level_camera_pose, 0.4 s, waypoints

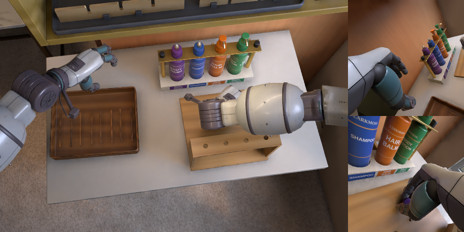R 180 1157 445, 1 100 2, 69 -3 72, 13, tips 22 36 153, 30 68 153, 6 72 154. L -219 926 469, 18 95 26, -54 31 -78, 67, tips 22 -14 153, 30 -102 155, 6 -102 154. Base. Camera 1195, 0 94 34, 100 0 0
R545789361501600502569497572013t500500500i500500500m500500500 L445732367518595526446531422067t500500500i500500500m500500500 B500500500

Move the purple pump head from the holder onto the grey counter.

R545787361502600503569497573000t502524493i499486494m501491497 Li500499500m500499500
